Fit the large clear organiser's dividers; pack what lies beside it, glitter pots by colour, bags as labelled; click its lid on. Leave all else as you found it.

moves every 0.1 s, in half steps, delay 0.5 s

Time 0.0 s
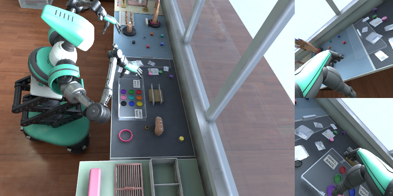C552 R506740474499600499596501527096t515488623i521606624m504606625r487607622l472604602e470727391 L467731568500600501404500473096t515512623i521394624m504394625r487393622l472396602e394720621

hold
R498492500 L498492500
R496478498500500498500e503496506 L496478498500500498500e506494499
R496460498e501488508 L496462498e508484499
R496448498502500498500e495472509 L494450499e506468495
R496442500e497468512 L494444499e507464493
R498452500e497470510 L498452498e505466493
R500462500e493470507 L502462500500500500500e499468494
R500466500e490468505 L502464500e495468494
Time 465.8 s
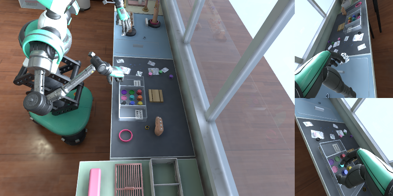C552 R484727447500600500579500562031t516524624i523569625m506570625r490540566l479539560e402713389 L483730584500600500443500582092t515512623i521410626m504401626r487409622l469405607e398694643

hold
L500500500
hold
hold
hold
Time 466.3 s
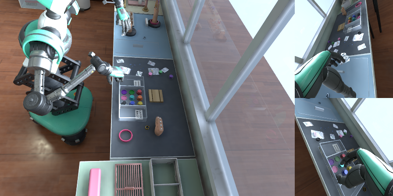C552 R484727447500600500579500562031t516524624i523569625m506570625r490540566l479539560e402713389 L483730585500600500443500582092t515512623i521410626m504401626r487409622l469405607e398694643

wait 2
B501499500
B506493500
B514483500
L504500496502500500500 B522473499
B529465499
B534459499
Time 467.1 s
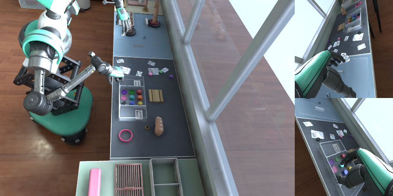C552 R484727447500600500579500562031t516524624i523569625m506570625r490540566l479539560e402713389 L483731585500600500443500582092t515512623i521410626m504401626r487409622l469405607e398694643

B537456499
B536457499
B533460500
B528466500
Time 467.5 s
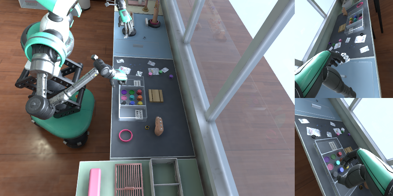C552 R492727437500600500579500562031t516524624i523569625m506570625r490540566l479539560e411713378 L492731574501600500443500582092t515512623i521410626m504401626r487409622l469405607e406694632

B522474499
B514484499
hold
hold
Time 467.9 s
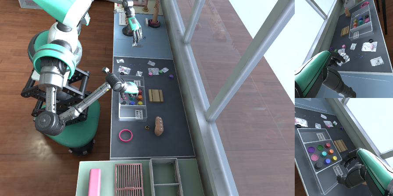C552 R506727420500600500579500562031t516524624i523569625m506570625r490540566l479539560e422713364 L506731557500600500443500582092t515512623i521410626m504401626r487409622l469405607e418694618

hold
hold
hold
hold
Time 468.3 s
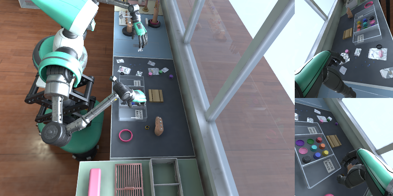C552 R515727409500600500579500561031t516524624i523569625m506570625r490540566l479539560e432713352 L515731547500600501443500582092t515512623i521410626m504401626r487409622l469405607e428694606

hold
hold
hold
hold
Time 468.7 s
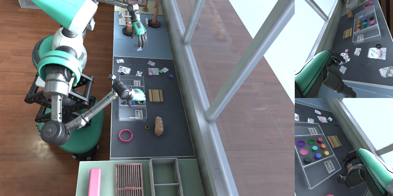C552 R514727411500600500579500561031t516524624i523569625m506570625r490540566l479539560e432713352 L514731548501600500443500582092t515512623i521410626m504401626r487409622l469405607e428694606

hold
hold
hold
hold
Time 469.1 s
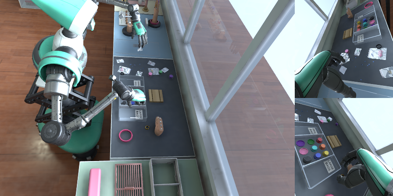C552 R514727410500600500579500561031t516524624i523569625m506570625r490540566l479539560e432713352 L514731548501600500443500582092t515512623i521410626m504401626r487409622l469405607e428694606

hold
hold
hold
hold
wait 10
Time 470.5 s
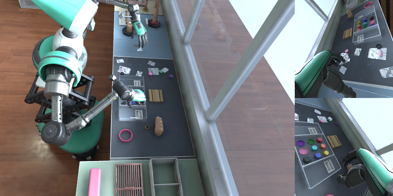C552 R514727410500600500579500561031t516524624i523569625m506570625r490540566l479539560e432713352 L514731548501600500443500582092t515512623i521410626m504401626r487409622l469405607e428694606

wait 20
R494502482500496500500 L500500478500498500500
R486502463500492500500 L499500452502496502500
R478506438500488500500 L499500428504494504500
R470508416500484500500 L500500416504494504500
R467510407500480502500 L499500408504494504500
R467508405498478502500 L499500408504492504500
R467508407498480502500 L499502408504492504500
R468508413498480502500 L499504408502492504500
